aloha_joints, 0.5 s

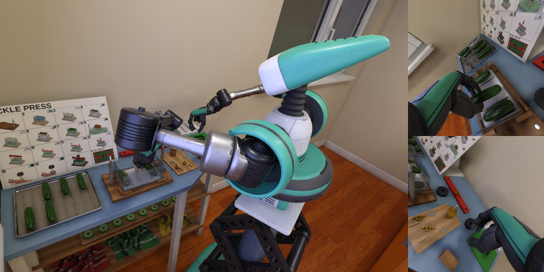R joints 98 61 -101 129 -128 65 -113, 448 -138 153, 0 0 -100, 98 18 0, 18, tips 15 30 125, 24 63 125, 6 63 126, -10 40 66, -21 39 60. L joints 104 33 -116 106 70 -98 145, 467 173 98, 0 0 -100, -33 -94 0, 22, tips 15 -27 124, 24 -65 125, 6 -64 125, -10 -42 56, -22 -42 51. Torso joints 287. Base. Camera -96 680 718, 44 -73 -52, -80 -59 15
[1.808, 0.577, -2.019, 1.851, 1.219, -1.708, 2.524, 0.23, 0.015, -0.027, 0.124, 0.024, -0.065, 0.125, 0.006, -0.064, 0.125, -0.010, -0.042, 0.056, -0.022, -0.042, 0.051, 1.702, 1.065, -1.755, 2.254, -2.235, 1.140, -1.967, 0.19, 0.015, 0.030, 0.125, 0.024, 0.063, 0.125, 0.006, 0.063, 0.126, -0.010, 0.040, 0.066, -0.021, 0.039, 0.060, 0.287, 0.000, 0.000, 0.000]

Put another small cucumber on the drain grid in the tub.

[1.793, 0.578, -2.026, 1.848, 1.202, -1.697, 2.536, 0.08, 0.016, -0.037, 0.122, 0.023, -0.061, 0.124, 0.006, -0.058, 0.123, -0.010, -0.042, 0.057, -0.021, -0.042, 0.051, 1.703, 1.065, -1.755, 2.254, -2.234, 1.141, -1.967, 0.19, 0.015, 0.030, 0.125, 0.024, 0.063, 0.125, 0.006, 0.064, 0.125, -0.010, 0.040, 0.066, -0.021, 0.039, 0.060, 0.287, 0.000, 0.000, 0.000]
